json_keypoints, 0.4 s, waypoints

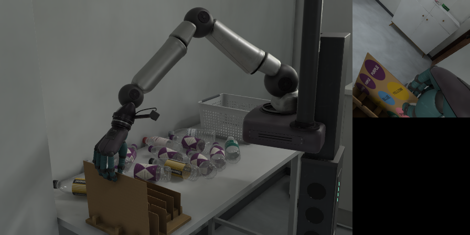R 390 532 948, 0 -1 -100, 3 100 -1, 14, tips 15 32 124, 21 61 126, 4 61 126, -12 61 122, -28 63 109. Base. Camera -303 1418 1453, 46 -84 -29, -88 -48 -2
{"arm": {"points": [390.2, 532.7, 1067.6, 389.8, 514.8, 947.7, 390.7, 548.8, 947.5], "thumb": [15.0, 31.9, 124.2], "index": [21.0, 61.0, 125.6], "middle": [4.1, 60.6, 125.6], "ring": [-12.5, 61.0, 121.9], "little": [-27.9, 63.3, 109.3]}, "base": [0.0, 0.0, 0.000]}

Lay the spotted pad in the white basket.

{"arm": {"points": [390.1, 532.7, 1067.7, 389.9, 521.8, 947.8, 390.4, 541.8, 947.6], "thumb": [15.1, 37.8, 124.2], "index": [21.0, 52.0, 124.8], "middle": [4.1, 51.5, 124.7], "ring": [-12.5, 51.9, 122.0], "little": [-28.0, 54.9, 109.3]}}
